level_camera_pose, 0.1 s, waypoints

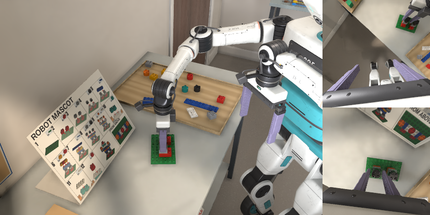R 4 939 947, 0 100 0, -1 0 100, 44. L 297 724 811, 0 100 0, -42 0 91, 128. Base. Camera 1001, 0 63 78, 100 0 0
R501735487500600500499500600044 L574681453500600500458500591128 B500500500

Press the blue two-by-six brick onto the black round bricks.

R501727489500600501501499600044
